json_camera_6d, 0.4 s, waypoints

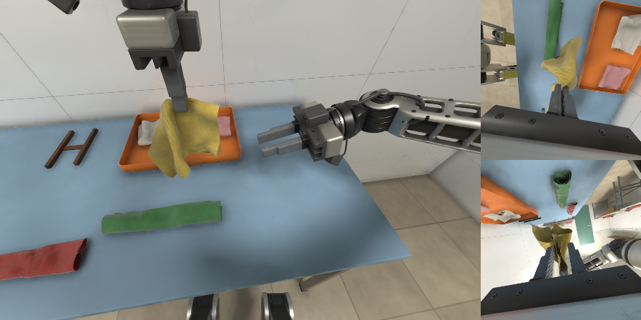R 49 -31 360, -96 28 10, 15 74 -65, 27. L -95 -92 295, 0 67 75, -6 -75 66, 2. Base. Head 0 49. Camera 443, 0 -66 -75
{"right": {"position": [0.049, -0.031, 0.360], "rotation": [0.258, 0.609, 0.750, 0.146, 0.743, -0.653], "gripper": 0.027}, "left": {"position": [-0.095, -0.092, 0.295], "rotation": [-0.998, 0.045, -0.036, -0.057, -0.745, 0.664], "gripper": 0.002}, "base": [0.000, 0.000, 0.000], "head": [0.000, 0.849]}

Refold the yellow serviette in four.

{"right": {"position": [-0.014, -0.023, 0.351], "rotation": [0.256, 0.610, 0.750, 0.145, 0.743, -0.654], "gripper": 0.027}, "left": {"position": [-0.095, -0.092, 0.295], "rotation": [-0.998, 0.045, -0.036, -0.057, -0.745, 0.664], "gripper": 0.000}, "base": [0.000, 0.000, 0.000], "head": [-0.001, 0.850]}
